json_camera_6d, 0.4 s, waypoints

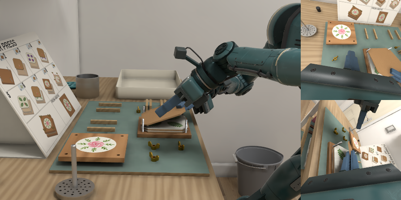R 90 22 1075, -62 40 -68, -32 -91 -25, 3. L 27 27 913, -73 58 36, 26 -26 93, 0. Base. Camera 392, 2 -96 -27
{"right": {"position": [0.090, 0.022, 1.075], "rotation": [0.718, -0.060, -0.693, -0.319, -0.914, -0.251], "gripper": 0.003}, "left": {"position": [0.027, 0.027, 0.913], "rotation": [-0.634, -0.772, -0.044, 0.256, -0.263, 0.930], "gripper": 0.000}, "base": [0.000, 0.000, 0.000]}

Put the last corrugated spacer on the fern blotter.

{"right": {"position": [0.090, 0.021, 1.075], "rotation": [0.724, -0.062, -0.687, -0.319, -0.913, -0.254], "gripper": 0.044}, "left": {"position": [0.027, 0.027, 0.913], "rotation": [-0.634, -0.772, -0.044, 0.256, -0.263, 0.930], "gripper": 0.000}, "base": [0.000, 0.000, 0.000]}
